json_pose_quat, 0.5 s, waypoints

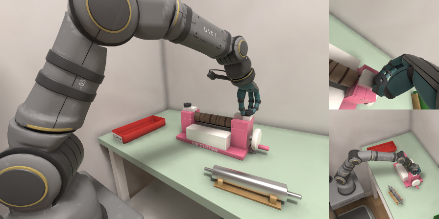R 563 -209 145, 0 0 -100, 92 -39 0, 26, tips 13 20 104, 18 59 105, 3 58 105. Base. Camera 21 -308 313, 74 62 -28, 62 -78 -8
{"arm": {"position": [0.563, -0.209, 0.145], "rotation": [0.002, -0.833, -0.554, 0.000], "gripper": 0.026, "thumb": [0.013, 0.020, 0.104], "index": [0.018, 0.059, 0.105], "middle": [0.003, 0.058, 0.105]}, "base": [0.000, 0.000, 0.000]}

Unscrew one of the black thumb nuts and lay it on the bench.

{"arm": {"position": [0.535, -0.173, 0.146], "gripper": 0.029, "thumb": [0.013, 0.018, 0.104], "index": [0.018, 0.059, 0.106], "middle": [0.003, 0.060, 0.105]}}
